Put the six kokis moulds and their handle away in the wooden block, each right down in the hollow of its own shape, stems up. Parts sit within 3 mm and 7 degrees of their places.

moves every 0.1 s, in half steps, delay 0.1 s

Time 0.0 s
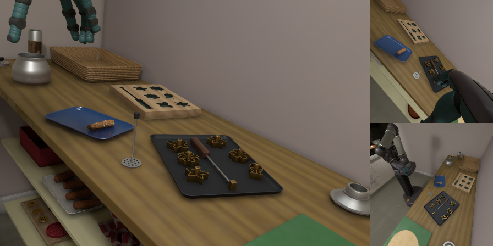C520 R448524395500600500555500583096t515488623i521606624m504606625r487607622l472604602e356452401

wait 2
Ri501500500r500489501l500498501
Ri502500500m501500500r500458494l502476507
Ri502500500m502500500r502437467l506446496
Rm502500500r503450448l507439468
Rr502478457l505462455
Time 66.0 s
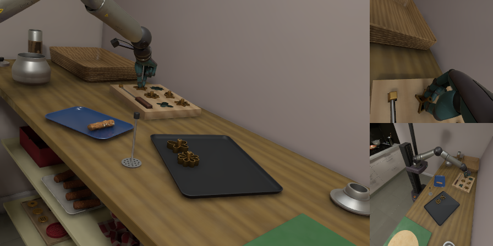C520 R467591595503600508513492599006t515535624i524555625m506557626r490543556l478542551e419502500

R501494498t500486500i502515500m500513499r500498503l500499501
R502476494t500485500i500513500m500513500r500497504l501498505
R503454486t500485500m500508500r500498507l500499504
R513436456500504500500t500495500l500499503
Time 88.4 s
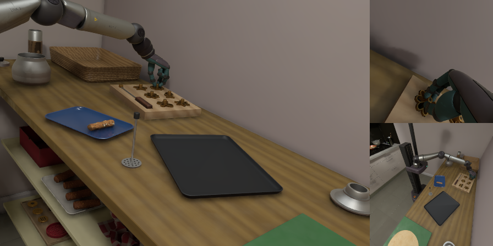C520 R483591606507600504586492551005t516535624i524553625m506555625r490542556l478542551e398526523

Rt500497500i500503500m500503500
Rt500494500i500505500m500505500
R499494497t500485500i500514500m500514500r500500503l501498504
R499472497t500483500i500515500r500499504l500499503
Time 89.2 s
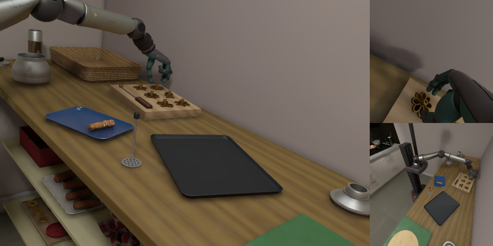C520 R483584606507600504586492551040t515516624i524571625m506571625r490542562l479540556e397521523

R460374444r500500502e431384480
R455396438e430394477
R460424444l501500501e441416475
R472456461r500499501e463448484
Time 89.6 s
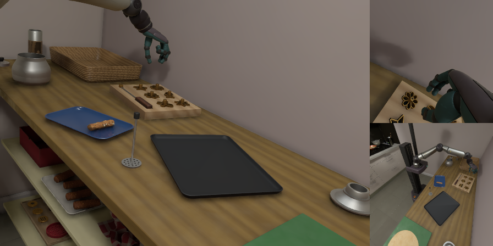C520 R478564598507600505586492551033t515522624i524571625m506571625r490541564l478539558e387503520

R487480478500500500500r500499501e482476491
Rr500499501e494494498
R500498496
Rr500500501
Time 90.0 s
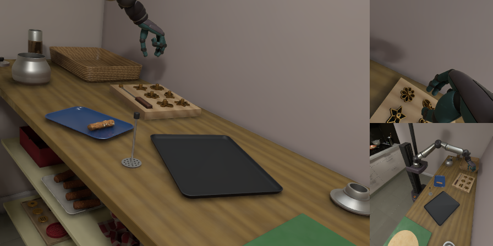C520 R474559594507600505586492551033t515523624i524571625m506571625r490540565l479540559e382496517

hold
hold
hold
hold
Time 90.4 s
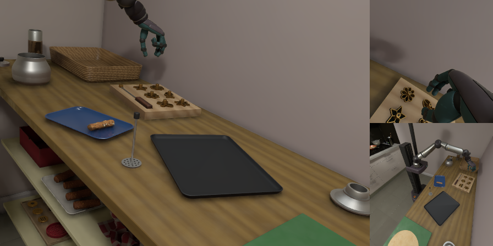C520 R474558594507600505586492551033t515523624i524571625m506571625r490540566l479540559e382496517

hold
hold
hold
hold
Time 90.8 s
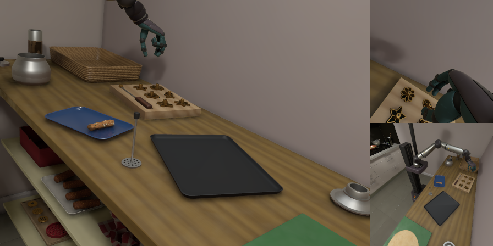C520 R474558594507600504586492551033t515523624i524571625m506571625r490540566l479540559e382496517

done
